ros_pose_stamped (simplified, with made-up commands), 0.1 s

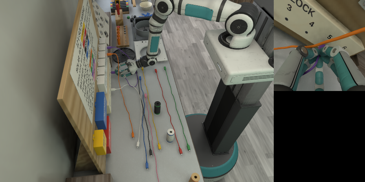R 662 -246 93, 94 0 -34, -10 -95 -29, 7, tips 0 -12 146, 11 -4 145, 7 9 145, -7 9 145, -12 -4 145. Base. Camera 561 767 1059, -1 -65 -76, -100 8 -5
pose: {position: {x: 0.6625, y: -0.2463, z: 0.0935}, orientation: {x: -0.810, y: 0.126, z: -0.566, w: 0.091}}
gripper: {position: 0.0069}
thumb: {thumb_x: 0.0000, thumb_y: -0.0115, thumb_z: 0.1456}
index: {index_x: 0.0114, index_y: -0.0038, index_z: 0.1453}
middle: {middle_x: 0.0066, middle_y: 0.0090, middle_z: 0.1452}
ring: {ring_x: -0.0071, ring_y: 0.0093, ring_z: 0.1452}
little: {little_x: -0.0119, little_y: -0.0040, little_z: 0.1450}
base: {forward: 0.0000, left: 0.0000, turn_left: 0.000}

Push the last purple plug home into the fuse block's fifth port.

pose: {position: {x: 0.6690, y: -0.2471, z: 0.0955}, orientation: {x: -0.809, y: 0.126, z: -0.566, w: 0.091}}
gripper: {position: 0.0000}
thumb: {thumb_x: 0.0000, thumb_y: -0.0084, thumb_z: 0.1438}
index: {index_x: 0.0051, index_y: -0.0019, index_z: 0.1431}
middle: {middle_x: 0.0033, middle_y: 0.0043, middle_z: 0.1430}
ring: {ring_x: -0.0033, ring_y: 0.0046, ring_z: 0.1430}
little: {little_x: -0.0061, little_y: -0.0021, little_z: 0.1428}
base: {forward: 0.0001, left: 0.0000, turn_left: 0.000}
